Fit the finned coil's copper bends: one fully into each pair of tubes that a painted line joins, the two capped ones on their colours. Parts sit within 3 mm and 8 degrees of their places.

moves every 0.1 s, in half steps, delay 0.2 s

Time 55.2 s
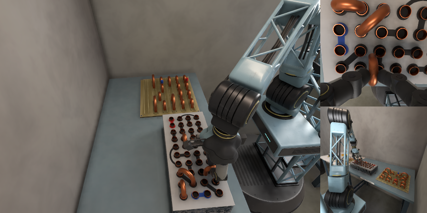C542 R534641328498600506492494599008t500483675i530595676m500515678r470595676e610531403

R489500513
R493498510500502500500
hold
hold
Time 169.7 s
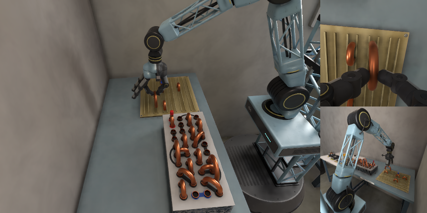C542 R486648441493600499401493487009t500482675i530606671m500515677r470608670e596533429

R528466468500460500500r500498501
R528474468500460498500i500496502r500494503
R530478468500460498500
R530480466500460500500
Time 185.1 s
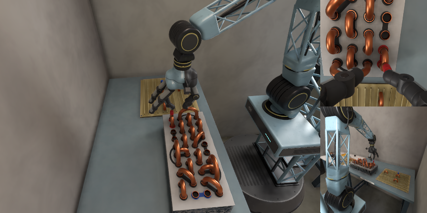C542 R510630397495600500400495493032t500471676i530616664m500526678r470614665e621526422

R467536608r500504497
R469536608r500501499
R471542606502500502500
R474556596
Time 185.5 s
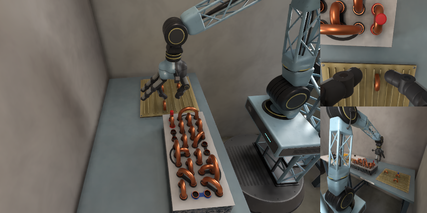C542 R503636419495600499400495493033t500471675i530624657m500527678r470624658e615527425

R476570585500500502500
R482578561500500502500
R489576539
R497560516
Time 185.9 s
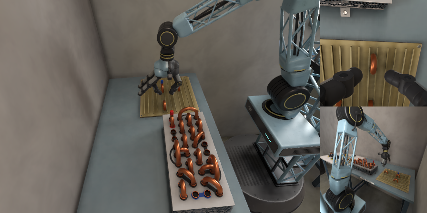C542 R498646436494600499400494493033t500471675i530624657m500527678r470624657e607529427

R500540504
hold
R500506498
hold
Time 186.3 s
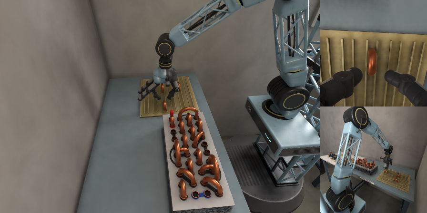C542 R497659441494600499400494493033t500471675i530624657m500527678r470624657e601531429

hold
R500514498t500503500m500497500
R500528498t500504500m500496500
R500534498m500496500
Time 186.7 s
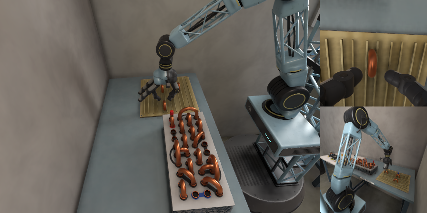C542 R497660441493600499400493493033t500471675i530624657m500527678r470624657e600532429

R500524500t500504500m500496500e488504493
R502512500t500504500m500496500
Rt500504500m500496500
Rt500504500m500496500
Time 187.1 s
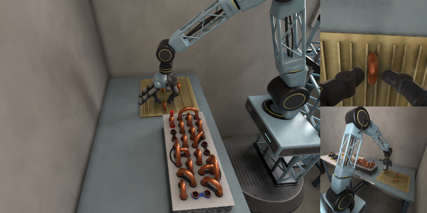C542 R497665441493600499400493493026t500474675i530624657m500523678r470624657e598533428

Rt500504500m500496500
Rt500504500m500496500
Rt500504500m500496500
Rt500504500m500496500
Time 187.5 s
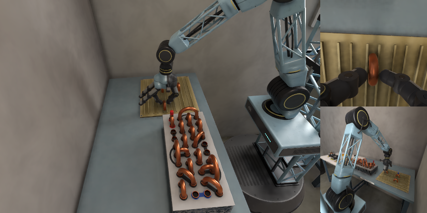C542 R497666441493600499400493493017t500479675i530624657m500519678r470624657e597533428

Rt500501500m500497499
Rt500505498i500496504m500490496r500496504
Rt500510496i500493506m500482492r500493506
R500498500t500512495i500493506m500481491r500493506
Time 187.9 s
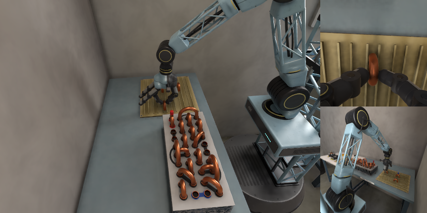C542 R497666441493600499400493493012t500481676i530624657m500516678r470624657e597533428

R500486500t500513495i500492506m500481492r500492506
R500468500i500492506r500492506
R500438498i500492506r500492506
R500412494i500492505r500492505
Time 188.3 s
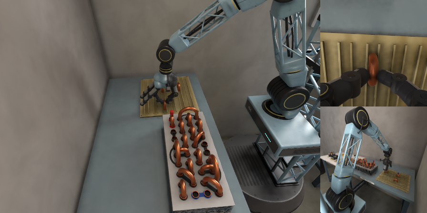C542 R497664441493600499400493493009t500482675i530616664m500515677r470616664e598532428

R501396480i500492505r500492505
R504396464i500492505r500493504
R506404444i500492505r500493504
R509416428
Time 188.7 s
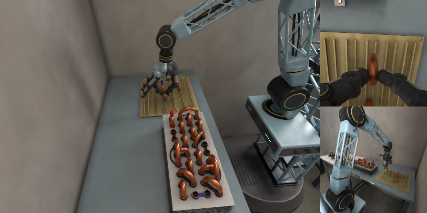C542 R497646438493600499401493493009t500482675i530607670m500515677r470606671e606530427

R512436411i500496502r500495503
R513450399
R513462393
R511470391i500498500
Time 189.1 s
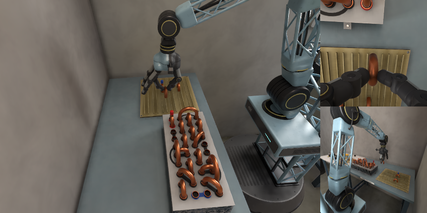C542 R500630423493600500401493493009t500482675i530600675m500515677r470600674e614527425

R513476389500498500500
R513480389i500497501
R515486389i500497501
R513498391
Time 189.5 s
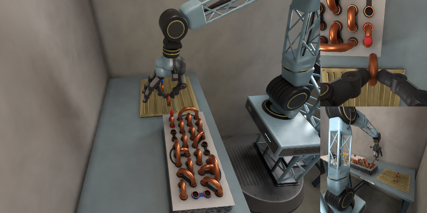C542 R502624400493600500401493492009t500482675i530597675m500515677r470599675e617526422

R513528399
R512554413
R508572442
R504574470
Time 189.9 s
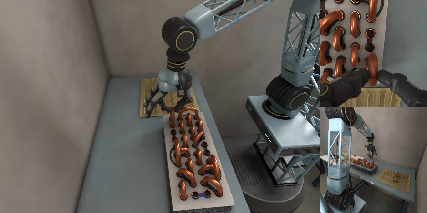C542 R505627379493600500401493492009t500482675i530595676m500515677r470599675e616527418

R501558490
R500536498
R500516500
hold
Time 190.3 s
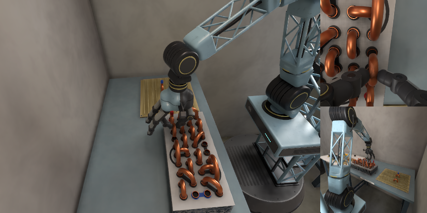C542 R506640373493600500401493492009t500482675i530594676m500515677r470599675e611529414

hold
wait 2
Rt500515493i500501500m500477490r500501499
R500502500t500523489i500502499m500466482
R500506502498500498500t500525488i500501500m500464480r500500499
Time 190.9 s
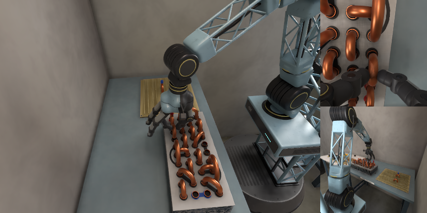C542 R506641372493600500401493492009t500482675i530594676m500515677r470599675e610529414

R502510502r500498501
R500510500i500499501r500496501
R500510498m500464480r500496502
R500510500
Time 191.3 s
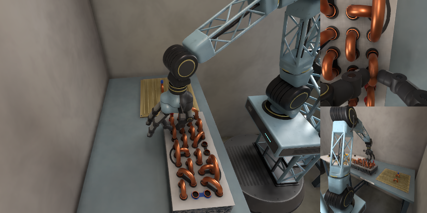C542 R506643373494600499400494492008t500483675i530596676m500514677r470598675e609529414

R500510502
R500514500
R500514500
R500516500
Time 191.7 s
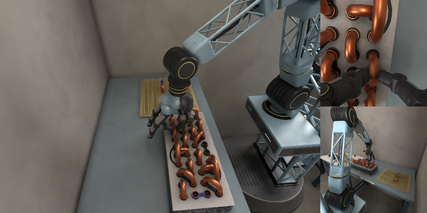C542 R506644373494600499401494492008t500483675i530595676m500514677r470595676e609529414

hold
hold
R502508500
hold
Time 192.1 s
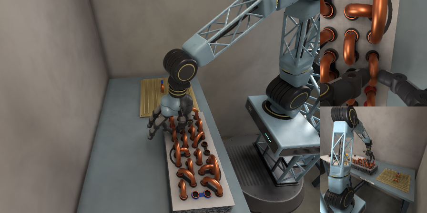C542 R506645373494600499401493492008t500483675i530595676m500514677r470595676e608529414

Rt500518491m500472486
R500504500t500506498m500490497
R500500500t500499500m500499500
R500498500m500501500
R500496500t500499500
R500486500
R502468502t500497500m500502500
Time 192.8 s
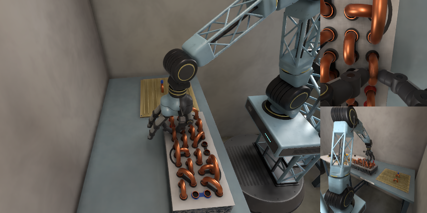C542 R506645372494600499401494492012t500481675i530595676m500516678r470595676e608529414

R503440514t500493500i500510495m500507500r500510495
R504420530t500490500i500517491m500510500r500517491
R508428561500500502500i500521487r500519489
R510454587500500504500i500519487r500516489
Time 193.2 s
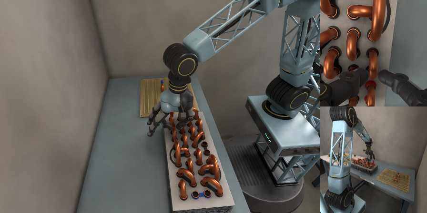C542 R506639373494600499401494492016t500479675i530596676m500518678r470596676e611529415

R515486607500502506500m500503500r500513490
R516508613499502508500i500509493r500511491
R516520613501500508500
R516524613501500510500i500503497
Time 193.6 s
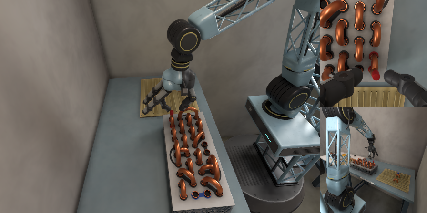C542 R509629392490599498401490493032t500471675i530621660m500527678r470619662e624525422

R517526611501500510500
R517526611499502510500r500501499
R517526611499500510500i500504497
R516526613501500510500
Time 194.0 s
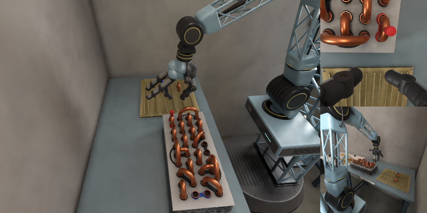C542 R512634415483599498402483492033t500471675i530622660m500527678r470624658e632524426

R516526613501500510500i500503497
R515526611501502510500i500501499
R517526611501502510500
R517526611501500510500
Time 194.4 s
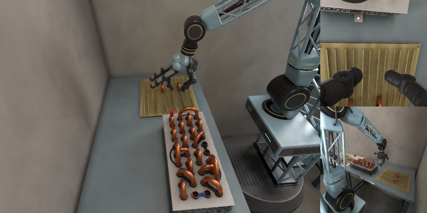C542 R514639435477597498403477493033t500471675i530625657m500527678r470624657e635524428

R517526611499500510500
R517528611499500508500
R515532609501502508500
R513540603502502506500
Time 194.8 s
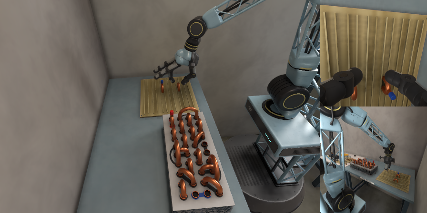C542 R518645461469595497405469493033t500471675i530625657m500527678r470624657e635524431

R513552583
R508558559502500502500
R504550530
R501534512
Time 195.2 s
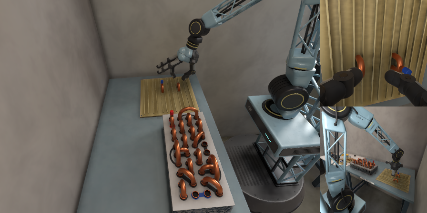C542 R520652479466594497406466494033t500471675i530625657m500527678r470624657e628525433

R500516502
hold
hold
hold
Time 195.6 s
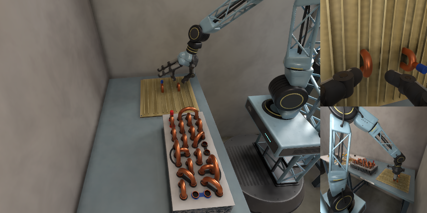C542 R520660483466594498406466493033t500471675i530625657m500527678r470624657e622526435

R500516498t500502500m500498500
R500530498t500504500m500496500
R500534498
R502522500t500504501m500496501
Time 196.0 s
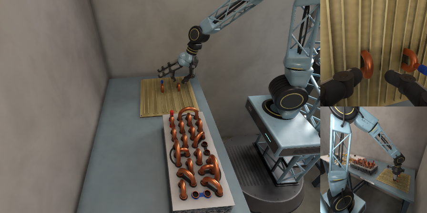C542 R520662483466594498406466493032t500471675i530625657m500527678r470624657e622526435

R502512500t500504501m500496501
Rt500504500m500496500
Rt500505500m500494500
Rt500505500m500494500
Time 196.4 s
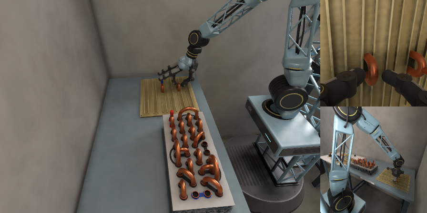C542 R520666483466594498406466493022t500476676i530625657m500522678r470624657e618526436

Rt500505500m500495500
Rt500505500m500494500
Rt500501500m500498499
Rt500505498i500497503m500490496r500497503
